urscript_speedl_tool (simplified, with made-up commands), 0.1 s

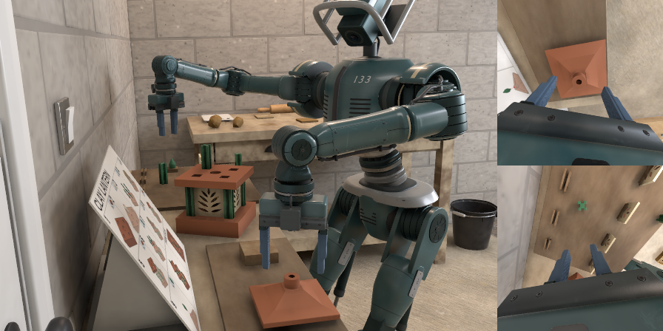R -267 272 1564, -1 100 0, 69 1 73, 38. L 68 376 789, -1 100 0, 98 1 -22, 84. Base. Camera 479, -1 24 97, 100 3 0

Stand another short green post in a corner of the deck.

right: speedl(in_tool([0.160, 0.039, 0.144, 0.00, 0.03, 0.37]), a=5)
right: rq_move(168)
left: speedl(in_tool([0.000, 0.000, 0.000, 0.00, 0.00, 0.00]), a=5)
left: rq_move(59)
set_base([0.000, 0.000, 0.00])
